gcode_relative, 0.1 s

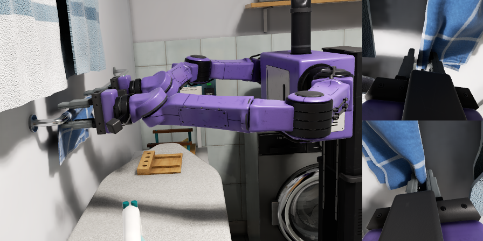R 711 69 417, 97 -21 -9, 9 -1 100, 19. L 752 287 418, 98 -21 -3, -3 1 -100, 35. Base. Camera 615 1266 612, -13 -96 -23, -99 15 -7

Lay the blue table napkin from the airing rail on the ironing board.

T1 G91 G1 X0.0 Y0.0 Z0.0 A0.0 B0.0 C0.0 S13.5
T2 G91 G1 X0.0 Y0.0 Z0.0 A0.0 B0.0 C0.0 S29.6
